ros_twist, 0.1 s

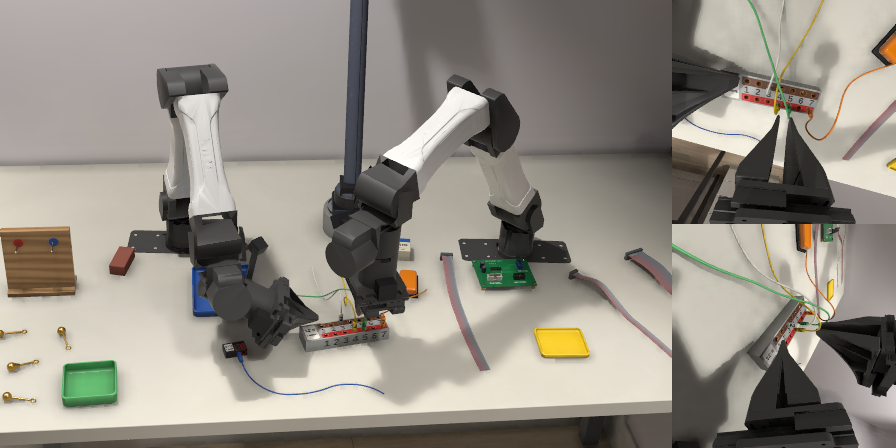R 318 -72 44, -2 85 -53, -4 53 85, 0. L 328 8 69, 0 -2 -100, -28 96 -2, 12. Camera 1728 -114 1160, -83 4 -55, 2 100 5

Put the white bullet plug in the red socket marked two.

right_twist: {linear: {x: -0.023, y: 0.025, z: -0.004}, angular: {x: -0.06, y: -0.01, z: -0.58}}
right_gripper: {position: 0.000}
left_twist: {linear: {x: -0.006, y: -0.079, z: 0.086}, angular: {x: 0.02, y: -0.38, z: -0.39}}
left_gripper: {position: 0.012}
